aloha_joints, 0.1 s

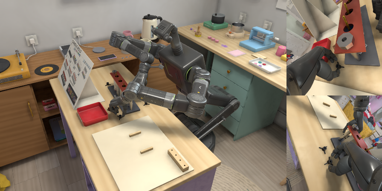R joints 133 19 -91 126 -105 73 -103, 422 48 35, 0 0 -100, 81 59 0, 30, tips 15 24 125, 24 70 126, 6 70 126, -10 40 66, -21 39 60. L joints 120 47 -88 90 110 -63 -22, 613 147 33, 0 0 -100, -45 89 0, 31, tips 15 -24 124, 24 -70 126, 6 -70 126, -10 -40 66, -21 -39 60. Torso joints 72. Base. Camera 1010 1127 878, -40 -72 -57, -88 48 0
[2.103, 0.821, -1.538, 1.570, 1.915, -1.107, -0.381, 0.33, 0.015, -0.024, 0.124, 0.024, -0.070, 0.126, 0.006, -0.070, 0.126, -0.010, -0.040, 0.066, -0.021, -0.039, 0.060, 2.327, 0.328, -1.581, 2.192, -1.839, 1.271, -1.803, 0.32, 0.015, 0.024, 0.125, 0.024, 0.070, 0.126, 0.006, 0.070, 0.126, -0.010, 0.040, 0.066, -0.021, 0.039, 0.060, 0.072, 0.000, 0.000, 0.000]

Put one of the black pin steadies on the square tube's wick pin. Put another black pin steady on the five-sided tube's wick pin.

[2.079, 0.816, -1.531, 1.559, 1.934, -1.111, -0.451, 0.27, 0.015, -0.026, 0.125, 0.024, -0.064, 0.126, 0.006, -0.066, 0.126, -0.010, -0.040, 0.067, -0.021, -0.039, 0.060, 2.331, 0.316, -1.614, 2.200, -1.863, 1.265, -1.757, 0.24, 0.015, 0.029, 0.125, 0.024, 0.065, 0.126, 0.006, 0.065, 0.126, -0.010, 0.040, 0.066, -0.021, 0.039, 0.060, 0.070, 0.000, 0.000, 0.000]
